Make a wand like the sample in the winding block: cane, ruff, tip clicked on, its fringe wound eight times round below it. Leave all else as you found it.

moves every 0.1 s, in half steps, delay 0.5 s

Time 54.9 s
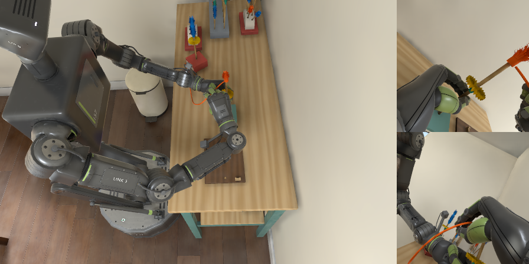C561 R491708407467544584484410541000t515541624i524550625m507550625r490541561l479540555e452703317 L511729415544502410410501456000t515462624i523447624m506447624r490457556l478458551e397721471

R477496414500510500500t502517493i497492497m499491495r500501498l500501498e456506417 Lt501487495
R483496413500514500500t502516494r500501497e455502421
R491496412500516500500m499492496l500501498e447510440
R498498412500516500500r500501498l500501498 Lt501490497i498505498m500504498
R506498413500518500500r500501498 Lt500497499i499502499m500501499
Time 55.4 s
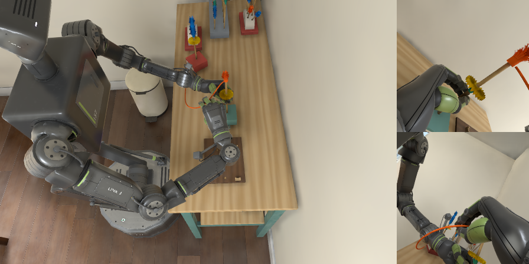C561 R486708394471544585485410541000t515541624i524550625m506550625r490541561l479540555e446707303 L511729415544502410410501456000t514461624i523449624m505448624r490457556l478458551e397721471

R513496415500520500500 Lt500501500i500499500m500499500
R519496416500522500500l500500499e459502469 L496500507t500503500i501497500m500497500
R525498419502524500500e464502474 L494498511500498500500t500500499i501499500m500499500
R530498423500524500500e471502482 L485494521502494500500t500501500i500498500m500498500
R534496423500526500500e478504489 L476486530506492501500t500507500i501490500m500489500r500501502l500501501
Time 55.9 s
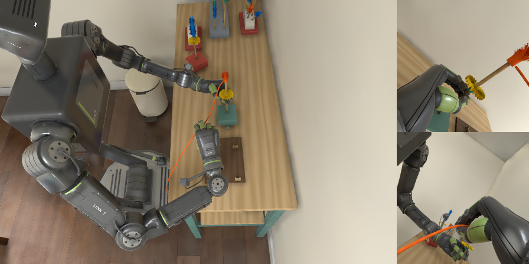C561 R484707372481544588490410543000t515543624i523549625m506549625r490542558l478541553e432709283 L511729414544503410410501456000t514460623i523449624m506449624r490457556l478458551e397721471

R538496424500526500500 L472470537514494503500t501518499i500478500m500481499r500500504l501502505
R544498427500528500500 L473454533523496507500t501515500i500481501m500482501r500501504l500501504
R551498433500530500500 L479434522533500509500r500503504l501502504
R552496435500530500500e499502504 L486418509541504510500r500503504l501501504e552370615
R558496438498530500500e505504507 L491412506546506514500r500501505l501501504e568344604
